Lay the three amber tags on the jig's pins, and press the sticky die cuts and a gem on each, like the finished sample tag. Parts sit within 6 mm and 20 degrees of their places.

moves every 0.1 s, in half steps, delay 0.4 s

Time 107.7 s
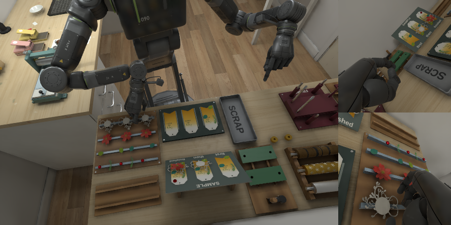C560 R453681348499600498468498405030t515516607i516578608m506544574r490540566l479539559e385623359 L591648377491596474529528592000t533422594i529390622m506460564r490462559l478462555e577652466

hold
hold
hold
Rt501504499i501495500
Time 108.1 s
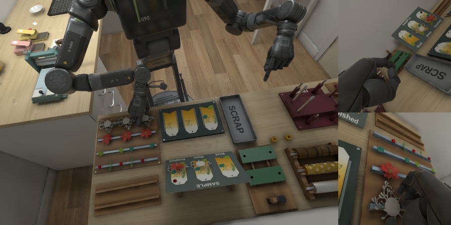C560 R455686347499600497468497405030t515516607i516578608m506544574r490540566l479539559e388625358 L592648376491596474529528592000t533422594i529390622m506460564r490462559l478462555e577652466

hold
hold
Rt501504500i501495500
Ri501495500
Rt500499500i500495500
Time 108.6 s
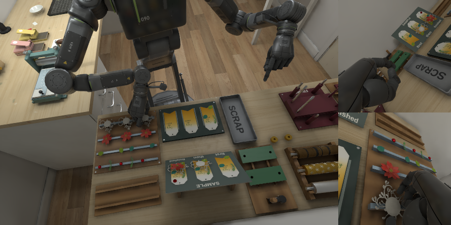C560 R455686347499600497468497405027t516518607i516576608m506544574r490540566l479539559e388625359 L591648376491596474529528592000t533422594i529390622m506460564r490462559l478462555e577652466

Ri500499500
Rt500501499i500497498m500500498r500500499l500500499
Rm501500497r500500497l500500498
Rt500503499i500497499m501500497l500500497
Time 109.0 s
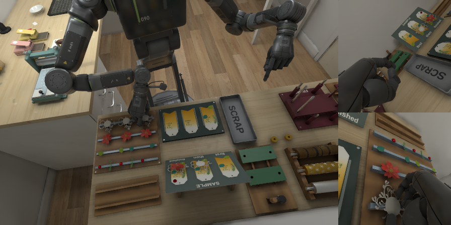C560 R455686347499600497468497405021t517521607i517570608m506544574r490540566l479539559e388625359 L591648377491596474529528592000t533422594i529390622m506460564r490462559l478462555e577652466

R498500501t500502500m500500497r500500497
Rm500500497r500501498l500501498
hold
Rm500500498r499501498l500501499
R497500499
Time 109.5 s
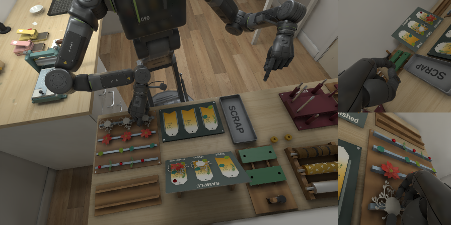C560 R455686347499600497468497405020t516521606i517569607m507544571r490540563l479539557e388625359 L592648377491596474529528592000t533422594i529390622m506460564r490462559l478462555e577652466

R497498499i501496499l500500499
R497496499m500500499r500501499
R502488499t500502499i501496499l501500499
R509472500
R528462501i500497499
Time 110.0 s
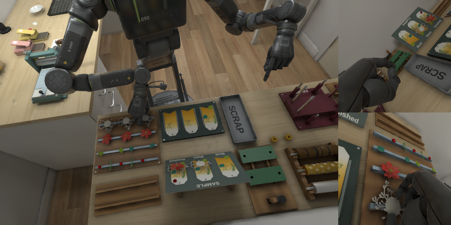C560 R455686347499600497468497405020t517522606i517569608m506544568r490541560l478540555e387625359 L592648377491596474529528592000t533422594i529390622m506460564r490462559l478462555e577652466

R553460506
R579470507e582508474
R595482508502500499500m500500501e601512477
R604490508e611502479
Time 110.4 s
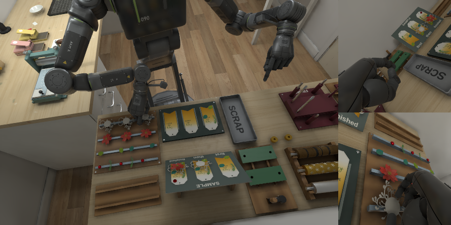C560 R456682347499600497467497406019t517522607i518569608m506544567r490542560l479540554e388625358 L591648376491596474529528592000t533422594i529390622m506460564r490462559l478462555e577652466

R604496508e616484479
R606498507e613482487
R604498508502500499500e606494502
R602498509e601502514
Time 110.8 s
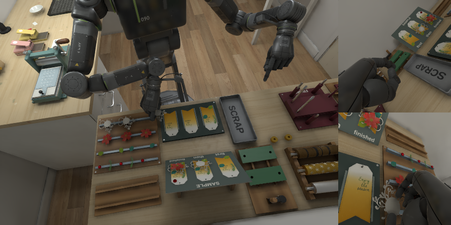C560 R474677349499600498467498405019t517522607i517569608m506544568r490542560l479540554e404626353 L592648376491596474529528592000t533422594i529390622m506460564r490462559l478462555e577652466

R602498509e597500520
R602500509e598498527
R601500509501500497500e594496531
R591504508l500500501e584496534
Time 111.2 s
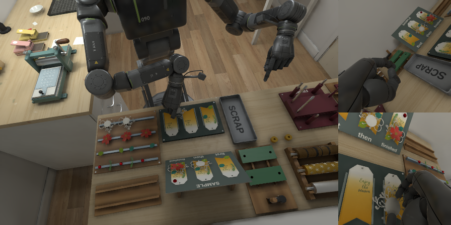C560 R497677350499600499467498406019t517522607i517569608m506544568r490542560l479540554e428624351 L592648376491596474529528592000t533422594i529390622m506460564r490462559l478462555e577652466

R575512508i501496499m500500499
R553522506l500500499
R530528502
R512522501m500500499r500500499
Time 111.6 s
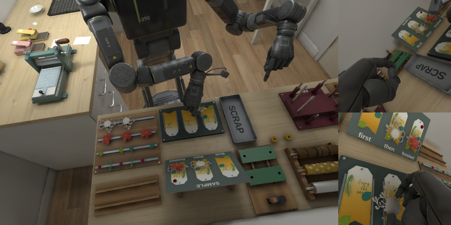C560 R519677352499600500467499406019t517522607i517569608m506544568r490542560l479540554e448624357 L592648376491596474529528592000t533422594i529390622m506460564r490462559l478462555e577652466

R503512501
Rm500500501r500500501l500500501
hold
hold
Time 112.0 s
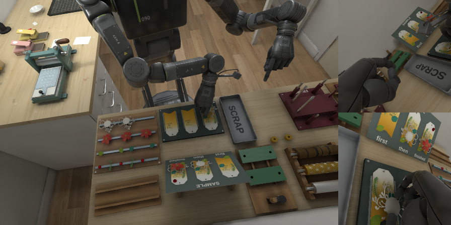C560 R529682353500600500467499406019t517522607i518569608m506544567r490542560l478540554e460624363 L592648376491596474529528592000t533422594i529390622m506460564r490462559l478462555e577652466

R497504499503498505500
R497512499503496510500
R498514501502498508500
R498512501
R498508501
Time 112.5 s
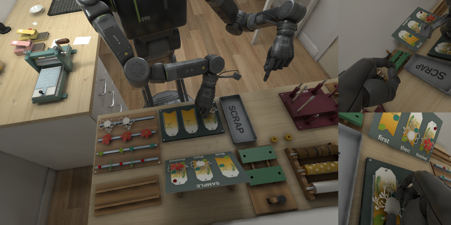C560 R529683353500600499467499405019t517522607i518569608m506544568r490542560l478540554e460625364 L592648376491596474529528592000t533422594i529390622m506460564r490462559l478462555e577652466

R498506501
R497504499
R497504499
R496506500
